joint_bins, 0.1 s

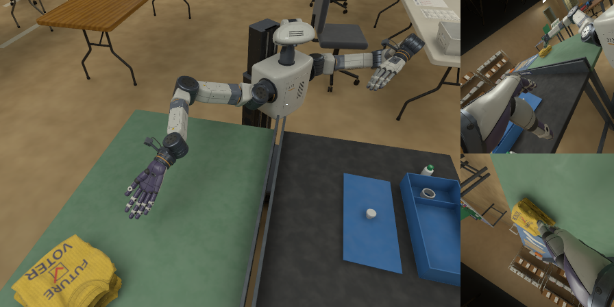R joints 51 121 -62 78 39 -37 -104, 237 -954 1037, 25 -88 40, 11 -38 -92, 28, tips 55 104 74, 26 141 100, 4 153 102, -18 145 97, -40 123 85. L joints 95 50 -55 97 134 -78 -32, 450 121 1048, 0 -39 -92, 3 92 -39, 96, tips 15 12 123, 21 -105 124, 4 -106 125, -13 -107 122, -27 -101 104. Torso joints 455. Camera 872 -1085 1769, -53 46 -71, 66 75 0

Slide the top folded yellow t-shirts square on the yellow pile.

122 131 137 129 142 124 119 77 128 128 128 128 128 128 128 128 128 128 128 128 128 128 128 128 128 128 128 128 128 128 255 128 128 128 128 128 128 128 128 128 128 128 128 128 128 128 128
